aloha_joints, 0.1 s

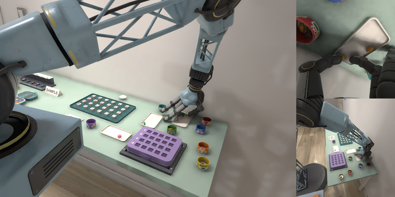R joints 48 67 35 83 -37 33 -121, 803 -306 12, 22 12 -97, -47 88 0, 18, tips 0 -22 158, 30 122 160, 0 20 160, -30 124 158. Torso joints 577. Camera -148 -350 552, 87 23 -44, 29 -96 6
[0.841, 1.161, 0.608, 1.457, -0.645, 0.571, -2.119, 0.12, 0.000, -0.022, 0.158, 0.030, 0.122, 0.160, 0.000, 0.020, 0.160, -0.030, 0.124, 0.158, 0.577]

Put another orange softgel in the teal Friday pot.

[0.847, 1.172, 0.630, 1.450, -0.643, 0.614, -2.162, 0.13, 0.000, -0.022, 0.158, 0.030, 0.125, 0.156, 0.000, 0.020, 0.160, -0.030, 0.125, 0.157, 0.577]
